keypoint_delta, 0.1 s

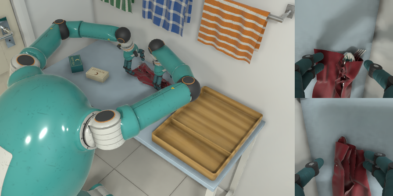R 97 936 1122, 22 96 16, -64 27 -73, 78, tips 0 -49 145, 12 47 147, -12 46 147. L -47 932 1255, 25 93 28, 61 -37 70, 79, tips 0 48 145, 12 -47 147, -12 -47 147. Base. Camera 966, 1 68 73, 100 -1 0

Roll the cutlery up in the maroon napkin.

R496503491503499503497501497t500500500i500501500m500505500 L500502500503498504498502498t500500500i500499500m500499500 B500500500
